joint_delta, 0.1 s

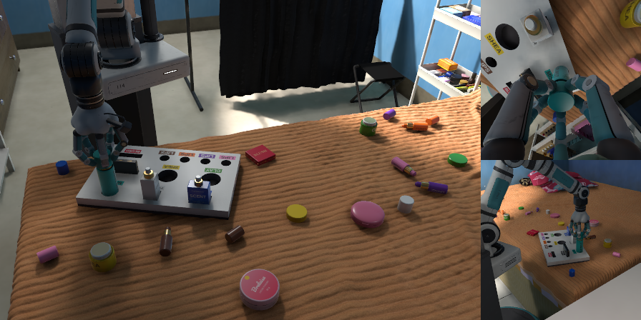R joints 29 21 105 -1 54 92, 504 -253 787, -1 -1 -100, -52 -85 1, 34, tips 0 -25 146, 24 -8 146, 15 21 146, -15 21 145, -24 -8 146. Torso joints 464. Base. Camera 1378 -502 1398, -64 49 -59, 61 79 1

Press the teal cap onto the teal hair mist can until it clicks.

R501505503500492499485t500517491i475510485m485476484r513480487l527509483 B500500500
